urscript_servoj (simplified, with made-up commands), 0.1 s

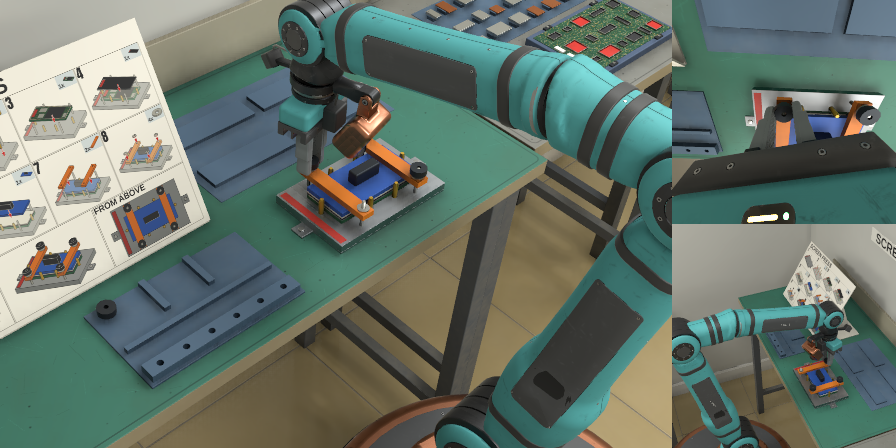R joints -11 -19 122 0 77 167, 451 74 61, 0 0 -100, 40 -92 0, 23. Camera -451 742 984, 57 -46 -68, -58 -81 6
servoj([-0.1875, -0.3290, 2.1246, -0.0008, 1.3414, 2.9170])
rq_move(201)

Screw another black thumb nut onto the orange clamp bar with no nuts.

servoj([-0.1869, -0.3287, 2.1243, -0.0008, 1.3423, 2.9164])
rq_move(175)
